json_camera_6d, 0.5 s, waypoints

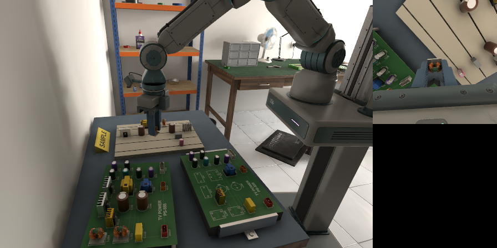R -100 15 678, -5 89 45, 37 -41 84, 24. Camera 423, 4 -89 -45
{"arm": {"position": [-0.100, 0.015, 0.678], "rotation": [-0.929, -0.206, 0.306, 0.366, -0.408, 0.837], "gripper": 0.024}}

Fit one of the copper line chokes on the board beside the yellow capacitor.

{"arm": {"position": [0.033, 0.091, 0.540], "rotation": [-0.597, -0.385, 0.704, 0.801, -0.244, 0.546], "gripper": 0.000}}
